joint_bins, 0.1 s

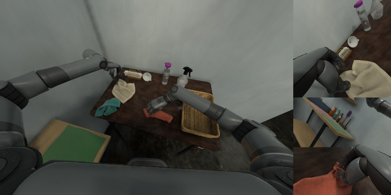R joints 35 42 -51 95 106 -62 -74, 458 -21 745, -9 29 -95, -29 91 31, 4, tips 18 40 121, 25 59 123, 6 62 123, -14 60 121. L joints 58 67 -65 92 81 -44 6, 675 246 878, -1 -1 -100, -85 53 0, 41, tips 17 -18 124, 26 -76 125, 6 -76 125, -15 -76 121. Torso joints 610. Base. Head 3 53. Camera 125 4 1357, 60 3 -80, 5 -100 0

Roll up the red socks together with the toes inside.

128 128 128 128 128 128 128 1 128 128 128 128 127 128 128 127 128 128 128 128 128 128 128 128 128 128 128 111 128 128 128 128 128 128 128 128 128 128 128 128 128 128 128 128 128 128
